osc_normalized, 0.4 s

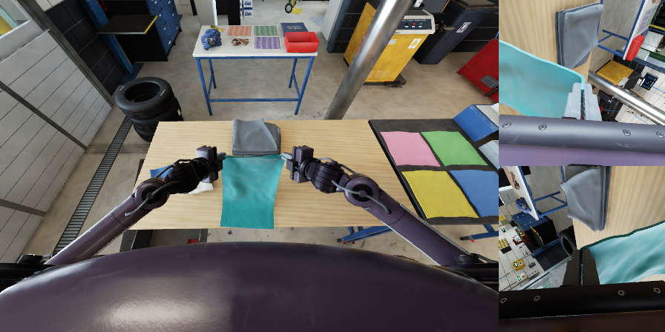R 485 -133 1128, 74 35 -58, -62 -1 -79, 2. L 485 101 1127, 74 -34 -58, 61 0 79, 3. Base. Head 0 58. Camera 125 0 1638, 53 0 -85, 0 -100 0

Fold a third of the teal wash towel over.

[0.008, 0.000, -0.005, 0.000, 0.000, 0.000, 1.00, 0.008, 0.000, -0.005, 0.000, 0.000, 0.000, 0.99, -0.004, 0.000, 0.000, 0.000, 0.000]
